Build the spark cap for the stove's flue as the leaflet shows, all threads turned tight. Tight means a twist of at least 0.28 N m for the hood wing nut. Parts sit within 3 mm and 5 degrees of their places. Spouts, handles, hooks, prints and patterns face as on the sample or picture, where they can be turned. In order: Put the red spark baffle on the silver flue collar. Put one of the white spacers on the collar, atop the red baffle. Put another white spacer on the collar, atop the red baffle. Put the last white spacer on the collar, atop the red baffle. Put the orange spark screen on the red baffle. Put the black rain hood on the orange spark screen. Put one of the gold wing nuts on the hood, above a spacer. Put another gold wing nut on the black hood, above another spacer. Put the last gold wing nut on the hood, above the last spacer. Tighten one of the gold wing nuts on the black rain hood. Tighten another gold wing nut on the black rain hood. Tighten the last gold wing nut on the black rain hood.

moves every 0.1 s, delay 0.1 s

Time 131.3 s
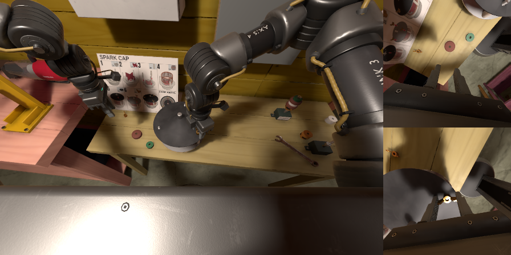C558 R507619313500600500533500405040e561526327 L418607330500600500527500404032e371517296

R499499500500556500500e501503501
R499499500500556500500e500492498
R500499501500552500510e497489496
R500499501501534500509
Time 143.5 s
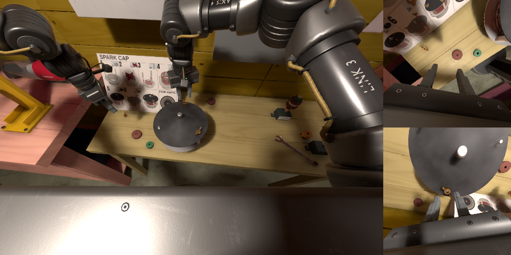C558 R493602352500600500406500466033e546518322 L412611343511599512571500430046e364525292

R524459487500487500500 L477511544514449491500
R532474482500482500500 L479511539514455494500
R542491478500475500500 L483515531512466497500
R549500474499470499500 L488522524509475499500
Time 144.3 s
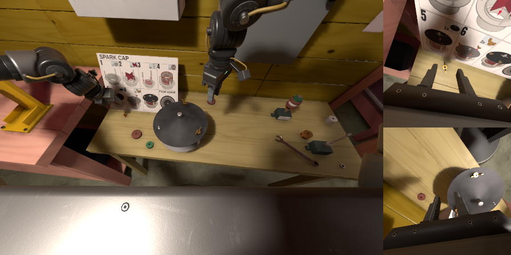C558 R526592333500600501451500413033e582502315 L400634363499591541600500503046e363542295

R559507467500464499500e558499481 L500543501
R558506468499465499500e555501478 L500529500
R552505471499468499500e550503478 L501515500
R544505475499473500500e542504479 L501508499
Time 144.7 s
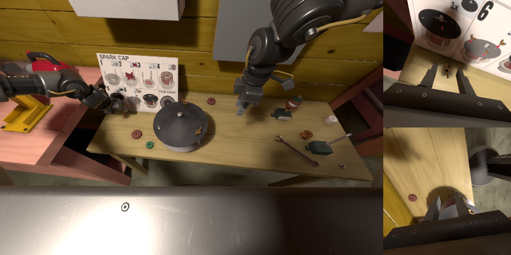C558 R548595321500600501496501400033e604502306 L400647364498591542600500505046e364549298

R532504482499481500500 L501503500501500500500
R520502489500488499500 L500501500
R510501495500494499500
R503500498
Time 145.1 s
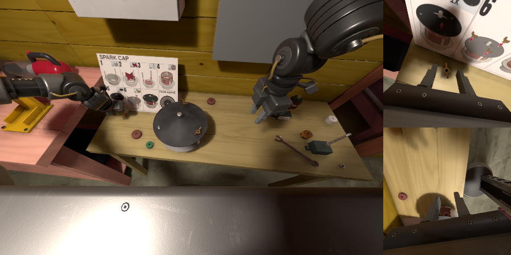C558 R558596316500600500516500401033e613503302 L400648364498591542600500505046e364550298

hold
hold
hold
L501506499
Re500500500 L501512498e500512500
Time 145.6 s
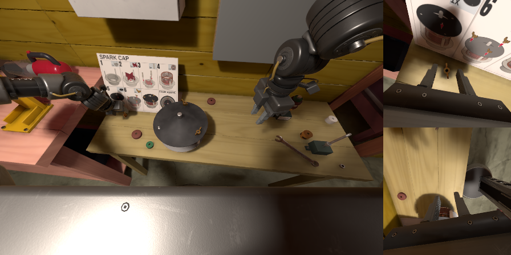C558 R558596315500600500516500401033e613503302 L400648364498591542600500505046e364550298

L501517498500499500500e499518499
L500517499
L500514500
L501509500
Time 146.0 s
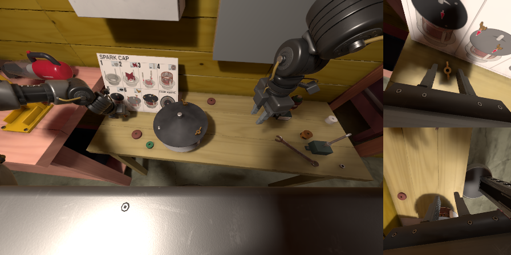C558 R558596315500600500516500401033e614503301 L400655363498591542600500505046e365556298

hold
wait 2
L500500500500500500460
L500500500500500500460
L500500500500500500460
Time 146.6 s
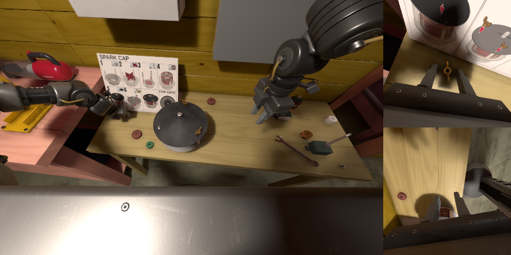C558 R558596315500600500516500401033e613503302 L400656363498591542600500505046e365556298

hold
L500500500500500500468
hold
hold
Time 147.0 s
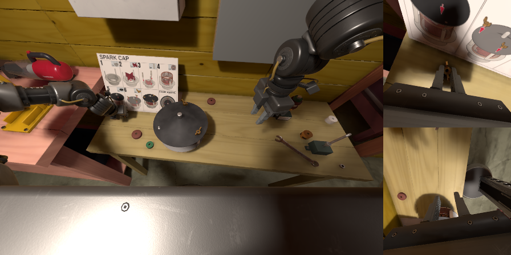C558 R558596315500600500516500401033e613503302 L400656363498591542600500505016e365556298

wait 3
L500491500
L500481500
L500465500
L501454498499501500500
L503444498500502500500
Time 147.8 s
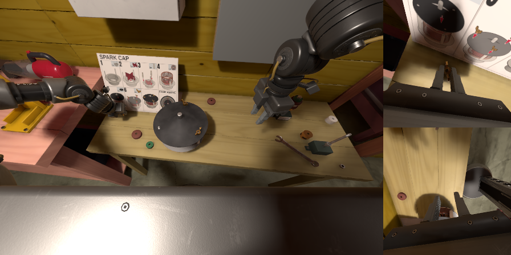C558 R558596315500600500516500401033e613503301 L400647363498590543600500505016e363550296

L506440497500503500500e496466492
L509438494500505500500
L513441491499508500500
L519453487499512500500
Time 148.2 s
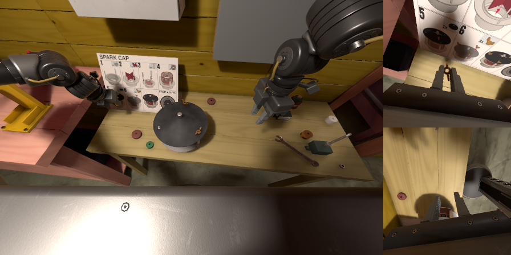C558 R558596315500600500516500401033e613503301 L403623361500590543600500500016e361538292

L525467483499515501500
L533482477500520500500
L540492472500525500500
L547496467500530500500e501496500
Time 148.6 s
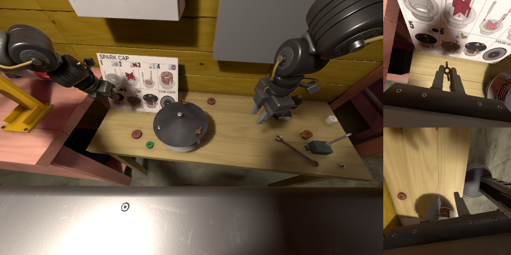C558 R558596315500600500516500401033e613503301 L414611354510591541597500477016e360533290

L552497463500532500500e504494504
L553497461499533499500e508495508
L554497461499534499500e511496512
L554497460499534499500e515495516
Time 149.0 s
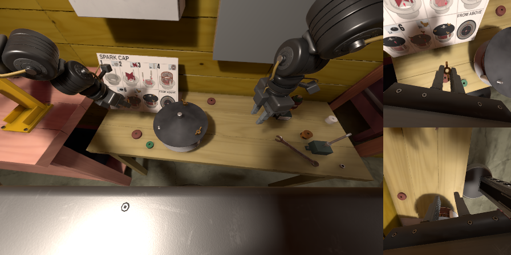C558 R558596315500600500516500401033e613503302 L434610340526591533579500438016e363531293

L552498461500533500500
L549500463500531500500
L544503467499528499500
L531509476499520499500
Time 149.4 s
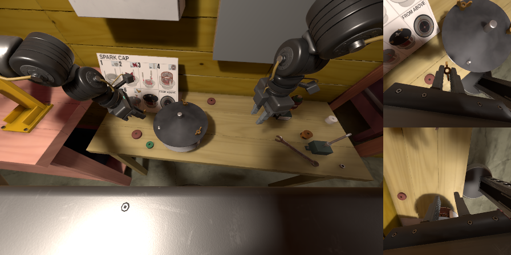C558 R558596315500600500516500401033e613503302 L454610325537591519545501411016e371530302

L517513486500512499500
L507510494
L502505498
L500502500
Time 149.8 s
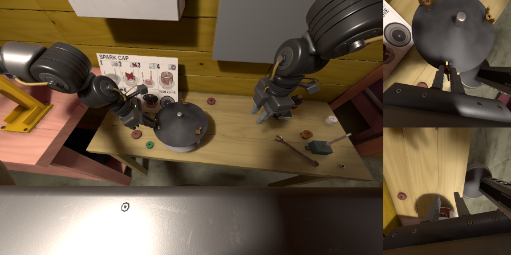C558 R558596315500600500516500401033e613503301 L460614320541590513531500405016e374533305

L500501500
hold
hold
L500500500
L502500500
